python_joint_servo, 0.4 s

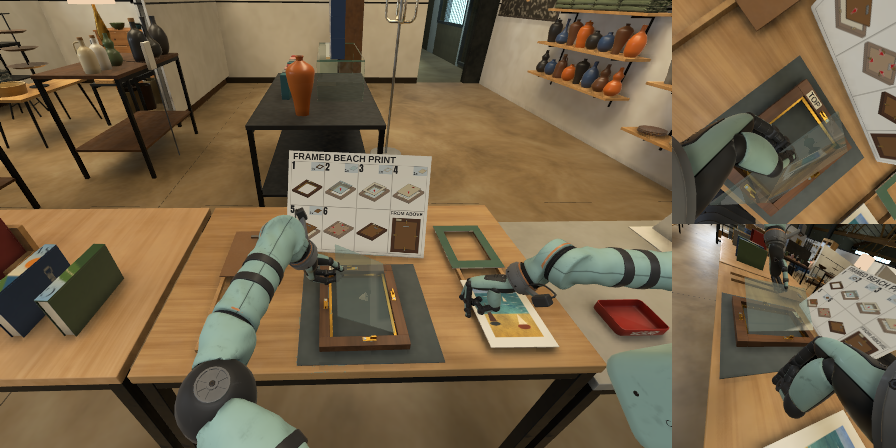R joints 98 70 -70 118 103 -57 61, 508 -61 83, -18 28 -94, 82 57 1, 0, tips 18 37 68, 15 40 104, 5 37 62. L joints 101 65 -73 69 147 -86 136, 667 188 114, 6 -93 -37, -15 -37 92, 0, tips 15 -40 101, 18 -49 104, 4 -50 104. Torso joints 132. Base. Camera 159 321 632, 79 -19 -59, -23 -97 1
right.servo_j([1.716, 1.220, -1.218, 2.062, 1.792, -0.991, 1.070])
right.gripper.move(0.000)
right.move_thumb(0.018, 0.037, 0.068)
right.move_index(0.015, 0.040, 0.104)
right.move_middle(0.005, 0.037, 0.062)
left.servo_j([1.758, 1.140, -1.281, 1.207, 2.566, -1.506, 2.377])
left.gripper.move(0.000)
left.move_thumb(0.015, -0.040, 0.101)
left.move_index(0.018, -0.049, 0.104)
left.move_middle(0.004, -0.050, 0.104)
torso.move(0.132)
base.move(0.000, 0.000, 0.000)

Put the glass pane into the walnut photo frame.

right.move_index(0.014, 0.040, 0.104)
left.servo_j([1.722, 1.132, -1.278, 1.198, 2.585, -1.501, 2.361])
left.move_thumb(0.020, -0.063, 0.086)
left.move_index(0.016, -0.030, 0.095)
left.move_middle(0.004, -0.040, 0.099)
